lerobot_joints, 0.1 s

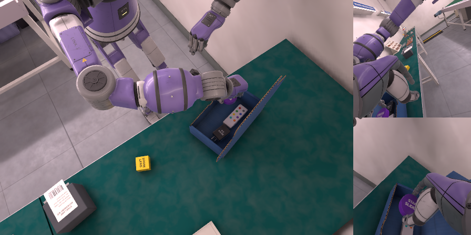R joints 109 21 -93 75 105 -51 -35, 556 39 112, -1 -1 -100, 16 99 -1, 33, tips 15 13 124, 16 79 125, 7 45 62, -10 42 56. L joints 97 64 -77 127 111 -47 -40, 369 70 179, 0 -26 -97, -1 97 -26, 10, tips 15 -29 124, 15 -65 125, 7 -43 74, -10 -40 66. Torso joints 425. Base. Camera 745 -299 830, -34 19 -92, 69 72 -10
{"right_j1.pos": 109.3, "right_j2.pos": 21.3, "right_j3.pos": -93.2, "right_j4.pos": 75.0, "right_j5.pos": 104.9, "right_j6.pos": -51.1, "right_j7.pos": -34.5, "right_grip.pos": 35, "right_thumb_x.pos": 15.1, "right_thumb_y.pos": 13.5, "right_thumb_z.pos": 124.4, "right_index_x.pos": 15.6, "right_index_y.pos": 78.5, "right_index_z.pos": 125.4, "right_middle_x.pos": 6.7, "right_middle_y.pos": 44.7, "right_middle_z.pos": 62.4, "right_ring_x.pos": -9.9, "right_ring_y.pos": 42.4, "right_ring_z.pos": 55.9, "left_j1.pos": 97.3, "left_j2.pos": 64.1, "left_j3.pos": -77.4, "left_j4.pos": 126.8, "left_j5.pos": 110.9, "left_j6.pos": -46.9, "left_j7.pos": -40.0, "left_grip.pos": 10, "left_thumb_x.pos": 14.8, "left_thumb_y.pos": -29.1, "left_thumb_z.pos": 124.4, "left_index_x.pos": 15.4, "left_index_y.pos": -64.5, "left_index_z.pos": 125.2, "left_middle_x.pos": 6.7, "left_middle_y.pos": -43.4, "left_middle_z.pos": 73.7, "left_ring_x.pos": -10.0, "left_ring_y.pos": -40.3, "left_ring_z.pos": 65.9, "t1.pos": 424.5, "forward.pos": 0.0, "left.pos": 0.0, "turn_left.pos": 0.0}

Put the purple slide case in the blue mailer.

{"right_j1.pos": 107.5, "right_j2.pos": 21.2, "right_j3.pos": -93.4, "right_j4.pos": 74.4, "right_j5.pos": 104.1, "right_j6.pos": -49.9, "right_j7.pos": -35.4, "right_grip.pos": 19, "right_thumb_x.pos": 16.3, "right_thumb_y.pos": 32.0, "right_thumb_z.pos": 121.5, "right_index_x.pos": 17.1, "right_index_y.pos": 60.7, "right_index_z.pos": 122.6, "right_middle_x.pos": 6.7, "right_middle_y.pos": 44.8, "right_middle_z.pos": 62.4, "right_ring_x.pos": -9.9, "right_ring_y.pos": 42.4, "right_ring_z.pos": 55.9, "left_j1.pos": 97.3, "left_j2.pos": 64.1, "left_j3.pos": -77.4, "left_j4.pos": 126.7, "left_j5.pos": 110.9, "left_j6.pos": -46.9, "left_j7.pos": -40.0, "left_grip.pos": 11, "left_thumb_x.pos": 14.9, "left_thumb_y.pos": -28.9, "left_thumb_z.pos": 124.4, "left_index_x.pos": 15.2, "left_index_y.pos": -63.7, "left_index_z.pos": 125.3, "left_middle_x.pos": 6.6, "left_middle_y.pos": -44.1, "left_middle_z.pos": 73.0, "left_ring_x.pos": -9.9, "left_ring_y.pos": -40.3, "left_ring_z.pos": 65.3, "t1.pos": 424.5, "forward.pos": 0.0, "left.pos": 0.0, "turn_left.pos": 0.0}
